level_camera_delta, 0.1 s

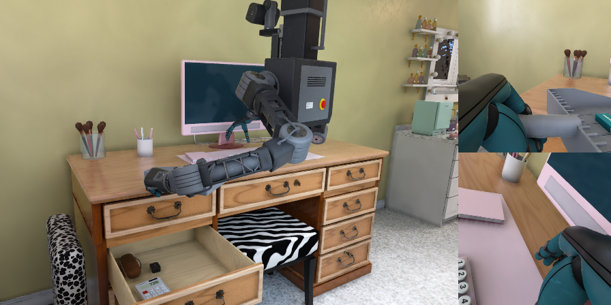R 58 342 1821, -6 99 -12, -98 -3 21, 96, tips 15 -12 123, 21 106 124, 4 106 125, -13 107 122. L -204 356 1017, -8 69 72, 90 36 -25, 0, tips 13 -40 121, 20 -45 124, 4 -47 122, -12 -43 119. Base. Camera 1250, 1 22 97, 100 -3 0

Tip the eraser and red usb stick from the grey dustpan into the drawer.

R500500500 L527517453500484498500t511474488i498518490m500504498r500500500 B500500500
